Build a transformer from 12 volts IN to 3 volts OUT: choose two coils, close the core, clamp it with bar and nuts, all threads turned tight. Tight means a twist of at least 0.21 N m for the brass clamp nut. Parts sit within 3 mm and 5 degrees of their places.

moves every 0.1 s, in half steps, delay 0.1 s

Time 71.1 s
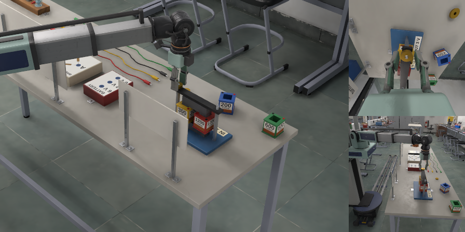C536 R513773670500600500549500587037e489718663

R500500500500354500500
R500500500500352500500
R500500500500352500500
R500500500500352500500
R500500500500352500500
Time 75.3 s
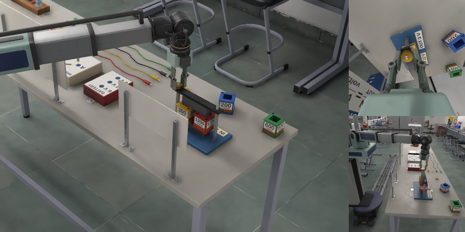C536 R513773670500600500592500538026e489718663

R502500498500648500500
R502500498500648500500
R502500498500642500500
R500500498500614500500
R500500500500578500511
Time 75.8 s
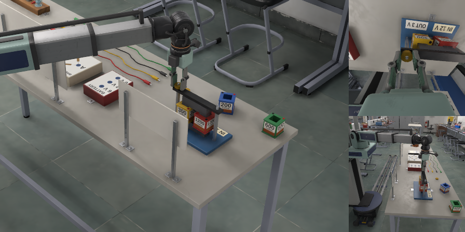C536 R513773670500600500575500434026e489718663

R500500500500542500500
hold
R500498500
R500500500500492500500
R500500500500450500500
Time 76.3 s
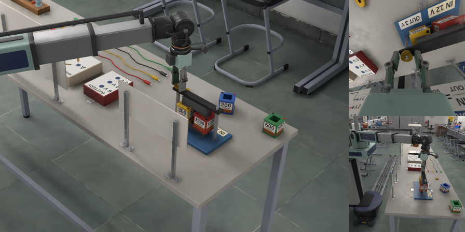C536 R513773670500600500547500412038e489718663

R500500500500404500500
R500500500500370500500
R500500500500358500500
R500500500500354500500
R500500500500354502500
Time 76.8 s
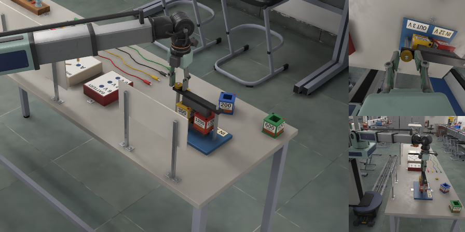C536 R513773670500600500592500461038e489718663

R500500500500354502500
R500500500500354500500
R500500500500354500500
R500500500500360500500
R500500500500388500500
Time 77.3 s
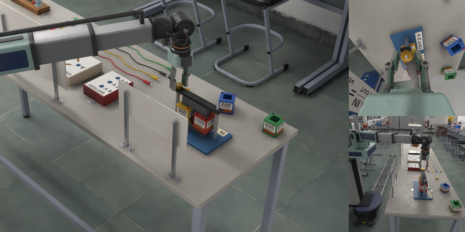C536 R513773670500600500576500565038e489718663

R500500500500422500462
R500500500500458500500
hold
R500500500
hold
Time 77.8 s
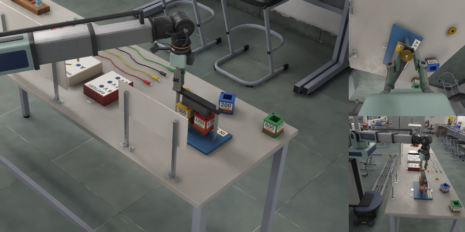C536 R513773670500600500529500596028e489718663

hold
hold
hold
R500500500500548500500
R500500500500594500500
R500500500500628500500
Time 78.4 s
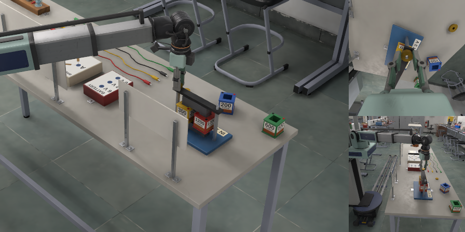C536 R513773670500600500542500591027e489718663

R500500500500638500500
R500500500500640500500
R500500502500642500500
R500500502500642500500
R500500502500636500500
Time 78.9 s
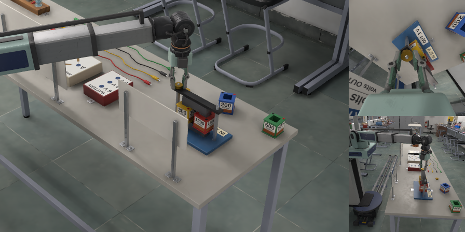C536 R513773670500600500600500509027e489718663

R500500502500608500500
R502500502500576500500
R502500502500542500500
hold
hold
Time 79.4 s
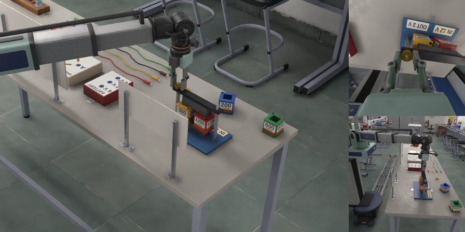C536 R513773670499600500585500447027e489718663

hold
hold
R502500502500498500515
hold
hold
hold
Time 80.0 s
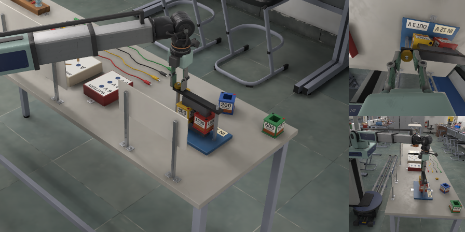C536 R513773670499600500584501446030e489718663

hold
hold
R501494504500492498500
R502486516501474496500
R506488531501450496500
R510502547501424496500
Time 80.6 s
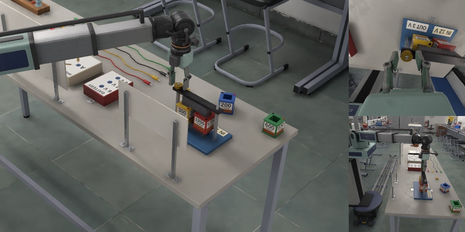C536 R513772671500600500587500451042e489717664

R514520559500406498500
R515534567498394498500
R516542571498388500500
R514546573498384500500
R514550571498384500506
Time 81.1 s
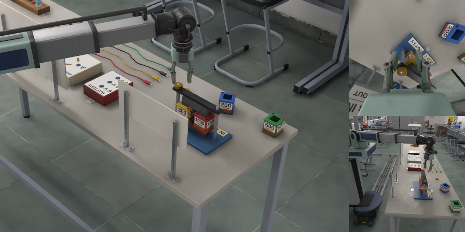C536 R516776683502600501598498518042e492720675

R514550571498384500500
R516550571498384500500
R516550573498384500500
R516548573500384500500
R514548571500384500500
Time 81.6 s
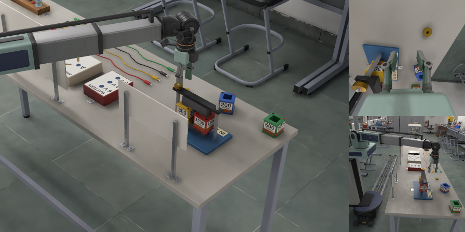C536 R519787699501600500549500587048e496730689

R513548569500390500500
R513542563500400500500
R511534551500418500500
R507526537500438500500
R505518524500460500500
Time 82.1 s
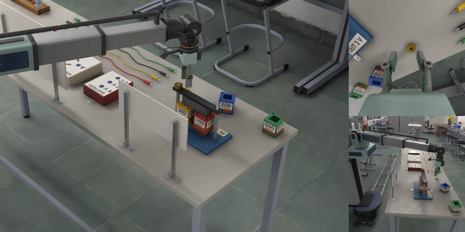C536 R522797714501600500472500596048e499739702

R504508512500478500500
R501502506
R500500502
hold
hold
